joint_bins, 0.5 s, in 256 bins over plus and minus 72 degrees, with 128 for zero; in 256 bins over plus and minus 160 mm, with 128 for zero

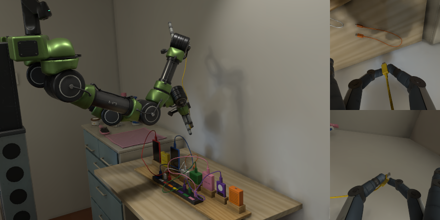R joints -8 59 92 48 -94 -33, 721 62 674, 36 89 28, -24 -20 95, 47, tips 0 -8 146, 12 102 130, -12 11 146. L joints -20 49 59 130 86 87, 794 71 219, 36 5 -93, 36 91 18, 51, tips 0 12 145, 12 -103 128, -12 -8 143. Torso joints 583. Base. Camera -201 -1519 748, 46 86 -23, 88 -48 -5

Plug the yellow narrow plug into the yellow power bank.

129 122 134 127 133 123 64 128 128 128 128 128 128 128 128 128 128 128 131 124 128 129 73 128 128 128 128 128 128 128 128 128 128 128 128 128
